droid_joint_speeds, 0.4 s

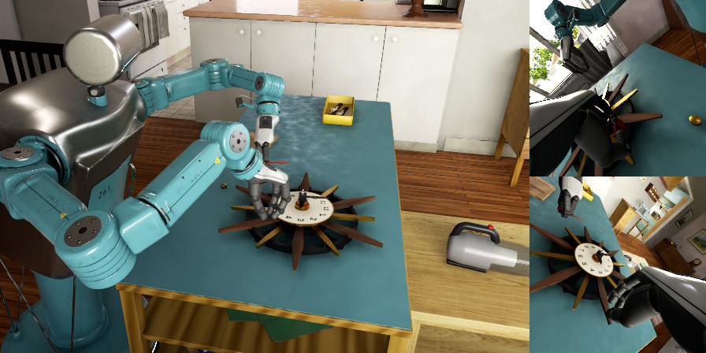R joints 110 38 -67 104 79 -76 19, 618 -101 143, 0 0 -100, 71 70 0, 7, tips 15 36 124, 24 58 125, 6 57 125. L joints 119 65 -88 110 116 -65 -37, 536 217 95, 0 1 -100, -19 98 1, 6, tips 18 -31 106, 18 -61 108, 7 -44 64. Torso joints 55. Base. Camera 772 -893 655, -18 87 -47, 98 21 1

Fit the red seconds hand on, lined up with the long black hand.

[-0.01, 0.00, -0.01, 0.00, -0.01, 0.01, 0.00, 0.93, 0.000, 0.000, 0.000, 0.000, 0.000, 0.000, 0.000, 0.000, 0.000, 0.05, -0.81, 0.03, -0.87, 0.09, -0.15, -0.17, 1.00, 0.000, 0.000, 0.000, 0.000, 0.000, 0.000, 0.000, -0.003, -0.001, 0.004, 0.000, 0.000, 0.000]
